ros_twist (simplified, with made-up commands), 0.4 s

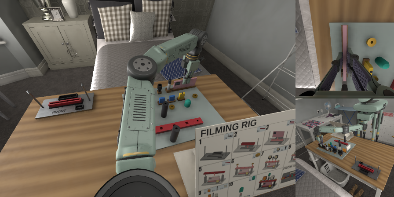R 777 -363 73, 0 0 -100, -100 -6 0, 8. Base. Head -12 46. Camera 235 -16 531, 68 -14 -72, -20 -98 0

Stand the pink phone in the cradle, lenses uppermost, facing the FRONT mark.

twist: {linear: {x: -0.001, y: 0.019, z: 0.190}, angular: {x: 0.00, y: 0.00, z: 0.00}}
gripper: {position: 0.000}
cmd_vel: {linear: {x: 0.000, y: 0.000}, angular: {z: 0.000}}
head: {pan: 0.00, tilt: 0.00}
